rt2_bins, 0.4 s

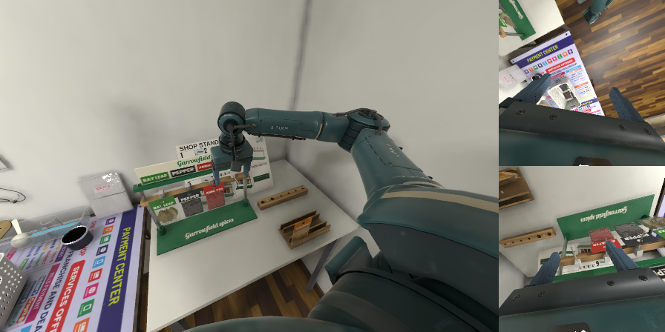R 476 -242 267, 18 -3 -98, 19 98 0, 86. L 336 318 553, -1 0 -100, -68 73 1, 110. Base. Head -35 35. Camera 101 -50 607, 67 -46 -58, -57 -82 0

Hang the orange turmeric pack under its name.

0 71 81 109 129 131 130 56 128 128 128 128 128 128 0 128 128 128 128 128
